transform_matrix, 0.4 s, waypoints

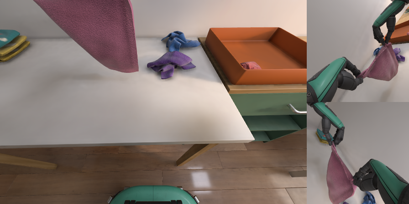R 541 75 1078, 28 18 -94, 78 53 33, 0, tips 15 40 125, 22 51 126, 5 52 126, -12 51 120, -28 50 109. L 537 265 1078, 30 -19 -94, -82 46 -35, 0, tips 17 -39 125, 21 -54 127, 8 -53 127, -13 -48 122, -27 -49 109. Base. Head 0 32. Camera 245 0 1088, 60 0 -80, 0 -100 0
right matrix: -0.559 0.782 0.276 0.541 0.829 0.528 0.184 0.075 -0.002 0.332 -0.943 1.078; gripper: 0.000; thumb: 0.015 0.040 0.125; index: 0.022 0.051 0.126; middle: 0.005 0.052 0.126; ring: -0.012 0.051 0.120; little: -0.028 0.050 0.109
left matrix: -0.494 -0.816 0.299 0.537 -0.869 0.459 -0.185 0.265 0.014 -0.352 -0.936 1.078; gripper: 0.000; thumb: 0.017 -0.039 0.125; index: 0.021 -0.054 0.127; middle: 0.008 -0.053 0.127; ring: -0.013 -0.048 0.122; little: -0.027 -0.049 0.109
base: 0.000 0.000 0.000
head: -0.001 0.559

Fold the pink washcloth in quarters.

right matrix: -0.559 0.782 0.277 0.544 0.829 0.528 0.184 0.076 -0.002 0.332 -0.943 1.078; thumb: 0.020 0.076 0.106; index: 0.018 0.029 0.115; middle: 0.005 0.040 0.120
left matrix: -0.491 -0.818 0.300 0.541 -0.871 0.457 -0.180 0.266 0.010 -0.350 -0.937 1.078; thumb: 0.020 -0.074 0.105; index: 0.019 -0.030 0.115; middle: 0.005 -0.040 0.120; ring: -0.013 -0.047 0.122
